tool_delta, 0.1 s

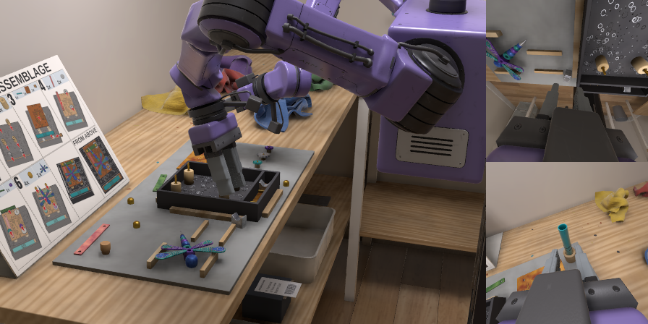R -47 489 1603, -75 46 46, 52 0 85, 32. L -16 510 1200, 30 94 -18, 46 2 89, 33. Base. Camera 597, 0 36 93, 100 -1 0

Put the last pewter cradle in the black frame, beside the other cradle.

R500500500 L496498501492508456500 B500500500
